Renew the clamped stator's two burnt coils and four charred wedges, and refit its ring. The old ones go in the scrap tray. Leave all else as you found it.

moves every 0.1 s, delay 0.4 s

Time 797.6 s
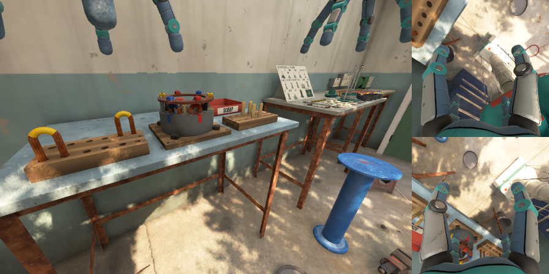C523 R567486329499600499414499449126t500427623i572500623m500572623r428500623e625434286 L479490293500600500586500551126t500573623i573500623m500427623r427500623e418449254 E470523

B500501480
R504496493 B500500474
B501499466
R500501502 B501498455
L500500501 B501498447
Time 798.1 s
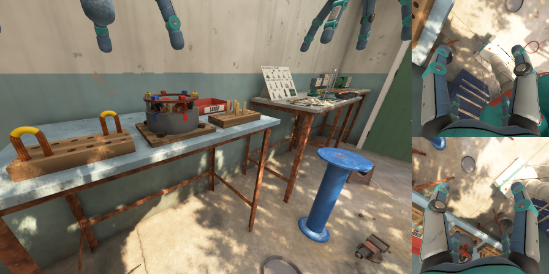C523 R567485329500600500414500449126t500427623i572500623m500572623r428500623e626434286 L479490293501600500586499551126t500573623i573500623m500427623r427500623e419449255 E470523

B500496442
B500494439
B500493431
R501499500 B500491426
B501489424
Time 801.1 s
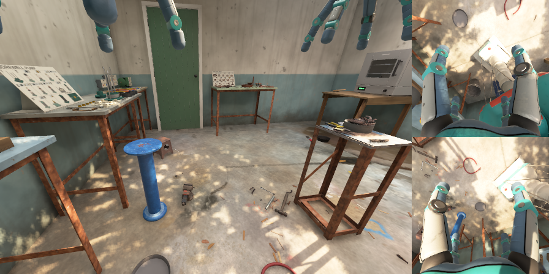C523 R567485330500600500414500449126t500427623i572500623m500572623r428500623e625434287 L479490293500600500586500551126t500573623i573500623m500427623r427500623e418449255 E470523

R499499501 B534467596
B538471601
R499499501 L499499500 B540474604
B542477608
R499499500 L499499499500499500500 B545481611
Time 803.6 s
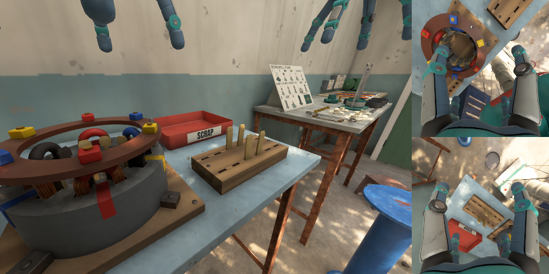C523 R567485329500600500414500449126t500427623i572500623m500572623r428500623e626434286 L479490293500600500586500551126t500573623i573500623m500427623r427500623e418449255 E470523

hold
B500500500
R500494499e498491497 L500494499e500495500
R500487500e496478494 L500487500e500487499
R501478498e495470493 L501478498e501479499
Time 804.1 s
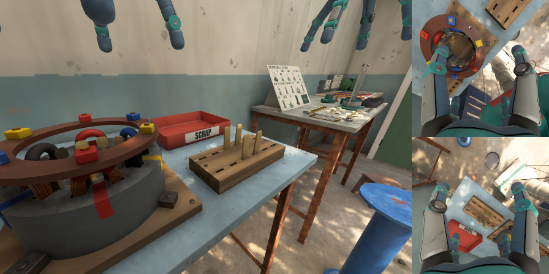C523 R567485329500600500414500449126t500427623i572500623m500572623r428500623e625434287 L479490293500600500586500551126t500573623i573500623m500427623r427500623e418449255 E470523

R501473498e494467493 L501473497e501476498
R500473500e494468493 L500473500e501476498
R500478500e496472495 L499478501e501479499
R500479499e496473496 L500479499e500479499
R501479499e496473497 L501479499e500479499
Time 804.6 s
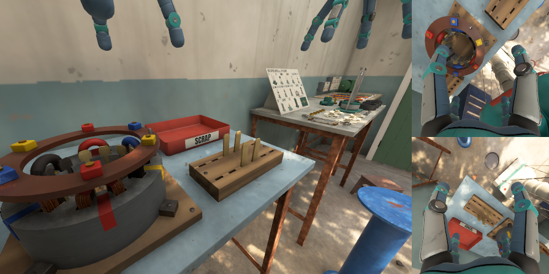C523 R567484329500600500414500449126t500427623i572500623m500572623r428500623e623430284 L479489293500600500586500551126t500573623i573500623m500427623r427500623e418448254 E470523

R500479500e496472496 L500479499e500479499
R500481500e495472496 L500482500e500481500
R500488499e495477497 L500488500e499487500
Re497488498
hold
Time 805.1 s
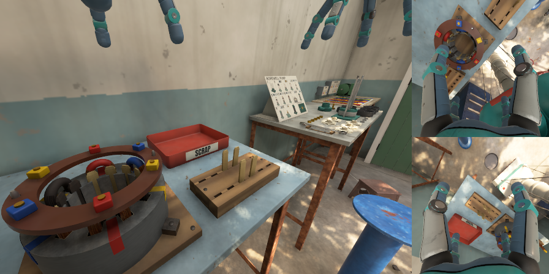C523 R567484330500600500414500449126t500427623i572500623m500572623r428500623e621426282 L479489293500600500586500551126t500573623i573500623m500427623r427500623e419448254 E470523

hold
hold
hold
E507503
E530512
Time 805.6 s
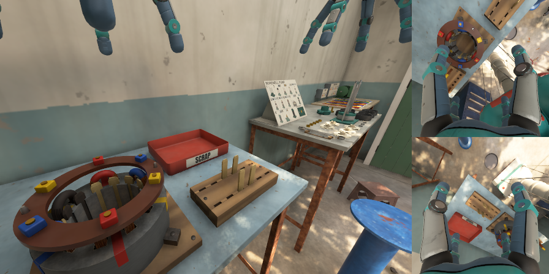C523 R567486330500600500414500449126t500427623i572500623m500572623r428500623e619424281 L479491293500600500586500551126t500573623i573500623m500427623r427500623e419449254 E470523

E561526
E589537
R501499499 L501499499 E600542
E589537
E559525
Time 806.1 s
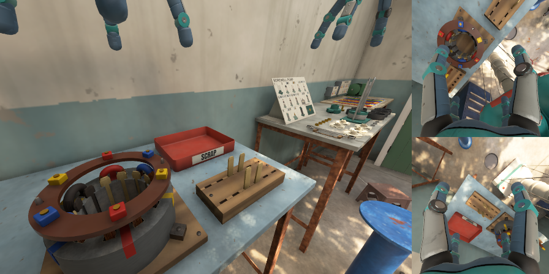C525 R577485322500600500409500458126t500427623i572500623m500572623r428500623e624423268 L486489295500600500591500541126t500573623i573500623m500427623r427500623e422448263 E476525

hold
hold
hold
hold
hold
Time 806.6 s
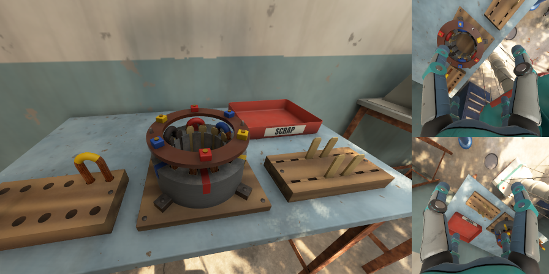C535 R609481286500600500400500498126t500427623i572500623m500572623r428500623e631419217 L515486297500600500600500502126t500573623i573500623m500427623r427500623e443444293 E499535

hold
hold
R501499499500499500500
R502499499501497501500
R505500500501493502500
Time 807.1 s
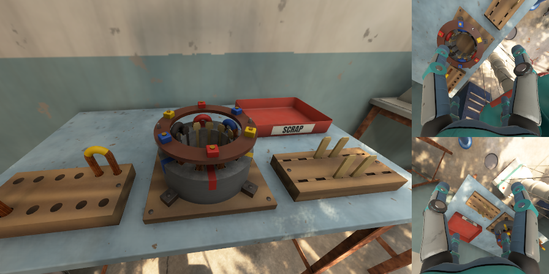C536 R610481284500600500400500500126t500427623i572500623m500572623r428500623e631419215 L516485297500600500600500500126t500573623i573500623m500427623r427500623e444444294 E500536

R507503501502489503500
R508505502503486504500
R508507504503482504500
R508510505503477504500e517524502
R506514507504473505500e520530505
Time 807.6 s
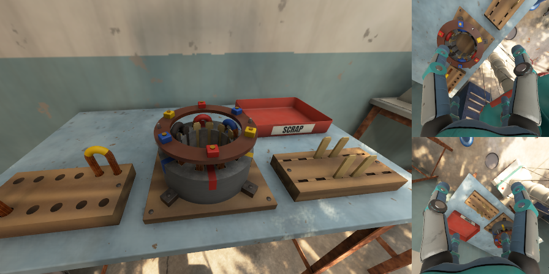C536 R612482285497600501401497490126t500427623i572500623m500572623r428500623e634422214 L516485297501600500600499500126t500573623i573500623m500427623r427500623e444444294 E500536

R502517510505469505500e519533510
R497519513506466504500e516533516
R491520516506462504500
R485520519506459503500e511533528
R480521521506457502500e506530534
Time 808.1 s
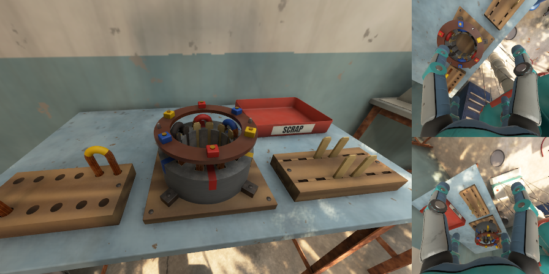C536 R615488289486599505416491447126t500427623i572500623m500572623r428500623e643436217 L516485297501600500600499500126t500573623i573500623m500427623r427500623e444444294 E500536

R474519522507455500500e501525538
R469516522507453499500e497521540
R467513521507453497500e492515542
R466511519507454496500e488509541
R466508518506457495500e485506540
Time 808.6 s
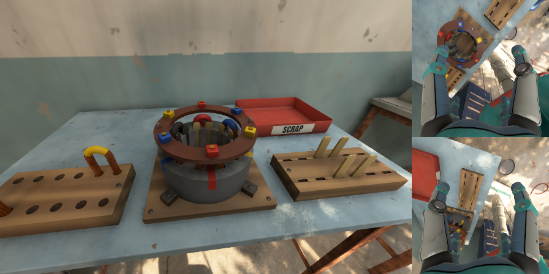C536 R606500299479598502479497402126t500427623i572500623m500572623r428500623e648453233 L516485297500600500600500500126t500573623i573500623m500427623r427500623e444443294 E500536

R468505516505459494500e482503539
R471502513505463493500e482496532
R475501510504467493500e482495528
R479499508503472494500e484496523
R483499506502478495500e486494518
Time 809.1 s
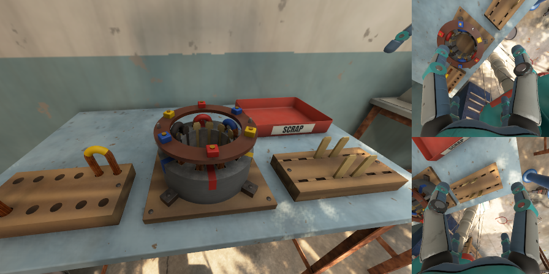C536 R589506310487599497559506419126t500427623i572500623m500572623r428500623e641458255 L516485297500600500600500500126t500573623i573500623m500427623r427500623e444443294 E500536

R488499504502484496500e490496512
R493498502501490497500e493498508
R497498500e497498503
R499498500501499500500
hold
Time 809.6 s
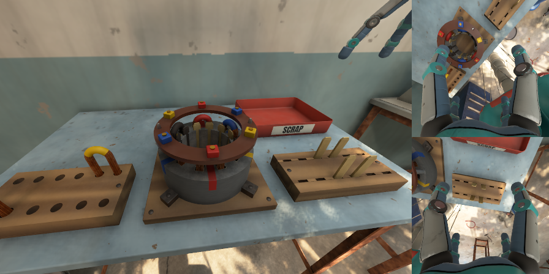C536 R579507315499600499590501456126t500427623i572500623m500572623r428500623e633455267 L516486297500600500600500500126t500573623i573500623m500427623r427500623e444444294 E500536

hold
hold
hold
hold
R500498498
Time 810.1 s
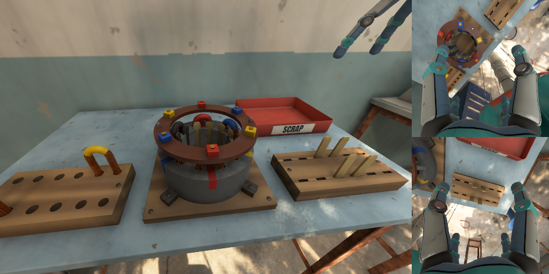C536 R578507315500600500592500460126t500427623i572500623m500572623r428500623e632454268 L516485297500600500600500500126t500573623i573500623m500427623r427500623e444443294 E500536

hold
hold
R500498499
Ri502500499r498500499
Ri509500496r491500496
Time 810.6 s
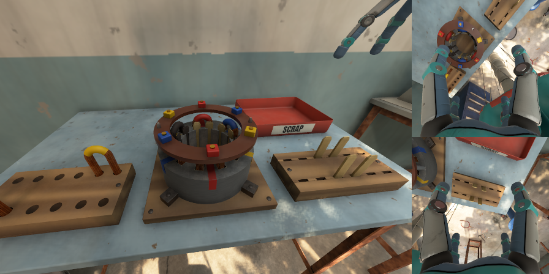C536 R578507315500600500592500460126t500427623i572500623m500572623r428500623e632454268 L516485297500600500600500500126t500573623i573500623m500427623r427500623e444443294 E500536

Ri512500494r488500494
Ri520500488r480500488
hold
Ri512500491r488500491
hold
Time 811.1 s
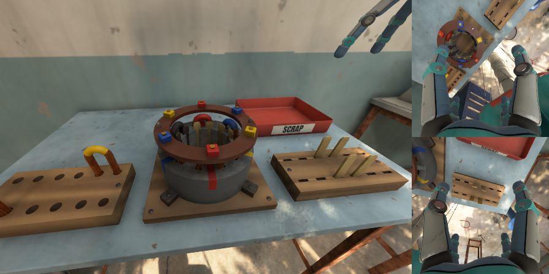C536 R578506315500600500592500460126t500427623i579500620m500572623r421500620e632454268 L516485297500600500600500500126t500573623i573500623m500427623r427500623e444443294 E500536

hold
R500499499t500501500m500499500 L500499499t500499500i499500500m500501500r501500500
R500502499t500509500m500491500 L498503501t500491500i491500500m500509500r509500500
R500507499t500512500m500488500 L496509504500501500500t500488500i488500500m500512500r512500500
R500511499t500511500m500489500 L493519509500503500500t500489500i489500500m500511500r511500500
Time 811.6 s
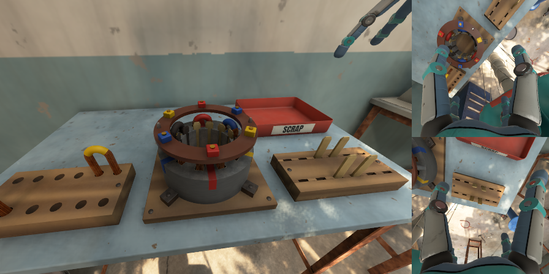C536 R578506315500600500592500460126t500427623i595500610m500572623r405500610e632454268 L516485297500600500600500500126t500573623i573500623m500427623r427500623e444443294 E500536

R500513498t500508499m500490499 L491527513500504500500t500493501i496500501m500504501r504500501
R500511498t500506500m500490500 L489535516500504500500t500484502i473500501m500527501r527500501
R500508499t500505500m500489500 L488539518500505500500t500502500i497500500m500503500r503500500
R500504499t500506500m500488500 L487541518500505500500t500503499
Rt500507500m500489500 L486541518501505500500t500503499i502500499m500498499r498500499
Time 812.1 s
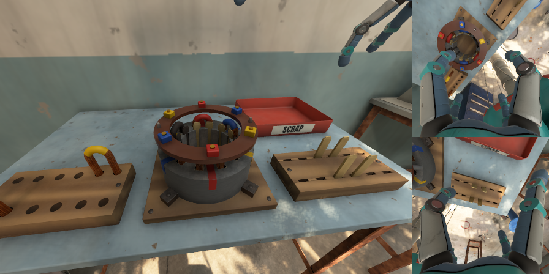C536 R578511315500600500592500460105t500441623i595500610m500559624r405500610e632456268 L513493301500600500600500497107t500560624i561500624m500439624r439500624e441448295 E500536

Rt500508500m500489500 L488539516501504500500t500500499i506500499m500494499r494500499
Rt500508500m500488500 L490536514500503500500
Rt500508500m500488500 L494529509500502500500
Rt500507500m500488500 L497523505500502500500i502500499m500498499r498500499
Rt500510500m500487500 L499515501
